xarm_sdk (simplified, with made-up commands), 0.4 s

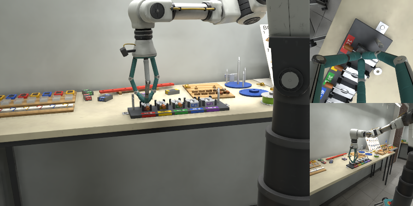R 530 -131 50, 0 0 -100, 76 -65 0, 3, tips 0 -8 200, 6 4 200, -7 4 200. Base. Camera -183 697 342, 61 -75 -27, -78 -63 -3
arm.set_servo_cartesian([530.1, -130.9, 50.4, -179.9, -0.1, 49.2])
arm.set_gripper_position(13)
arm.move_thumb(0.0, -7.9, 199.7)
arm.move_index(6.4, 3.8, 200.0)
arm.move_middle(-7.0, 3.9, 199.8)
base.move(0.0, 0.0, 0.0)

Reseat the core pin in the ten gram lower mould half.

arm.set_servo_cartesian([538.9, -138.2, 39.5, -180.0, -0.1, 49.2])
arm.set_gripper_position(81)
arm.move_thumb(0.0, 12.8, 192.2)
arm.move_index(-18.7, -10.8, 188.7)
arm.move_middle(17.3, -9.8, 188.4)
base.move(0.0, -0.1, 0.0)
